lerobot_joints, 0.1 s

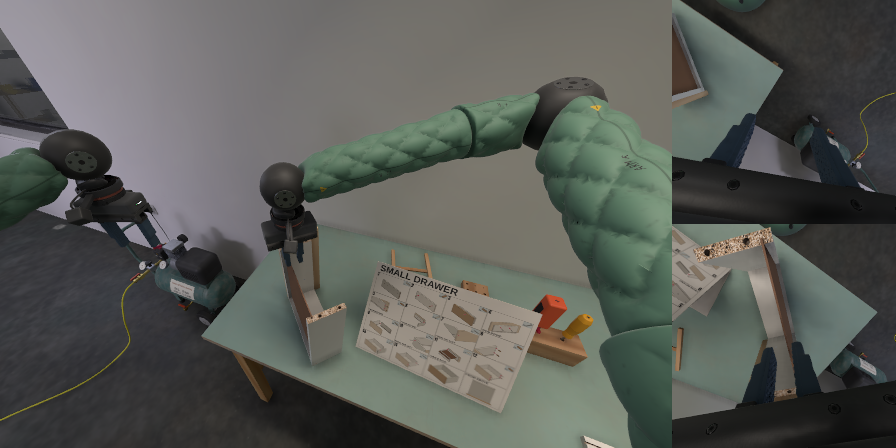R joints 104 20 -102 122 -87 76 -103, 549 106 373, 6 3 -100, -42 91 0, 19. L joints 39 78 -26 127 90 -106 44, 560 467 423, 0 0 -100, 0 100 0, 62. Torso joints 831. Base. Camera 149 6 802, 78 -1 -62, 0 -100 0
{"right_j1.pos": 103.6, "right_j2.pos": 19.8, "right_j3.pos": -102.3, "right_j4.pos": 122.5, "right_j5.pos": -87.4, "right_j6.pos": 75.6, "right_j7.pos": -103.1, "right_grip.pos": 17, "left_j1.pos": 38.7, "left_j2.pos": 77.8, "left_j3.pos": -26.3, "left_j4.pos": 127.3, "left_j5.pos": 89.7, "left_j6.pos": -105.9, "left_j7.pos": 43.5, "left_grip.pos": 56, "t1.pos": 830.5, "forward.pos": 0.0, "left.pos": 0.0, "turn_left.pos": 0.0}

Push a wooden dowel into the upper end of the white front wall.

{"right_j1.pos": 103.7, "right_j2.pos": 19.8, "right_j3.pos": -102.3, "right_j4.pos": 122.6, "right_j5.pos": -87.4, "right_j6.pos": 75.6, "right_j7.pos": -103.0, "right_grip.pos": 17, "left_j1.pos": 38.7, "left_j2.pos": 77.8, "left_j3.pos": -26.3, "left_j4.pos": 127.4, "left_j5.pos": 89.8, "left_j6.pos": -105.9, "left_j7.pos": 43.6, "left_grip.pos": 56, "t1.pos": 830.5, "forward.pos": -1.8, "left.pos": -1.1, "turn_left.pos": 0.2}
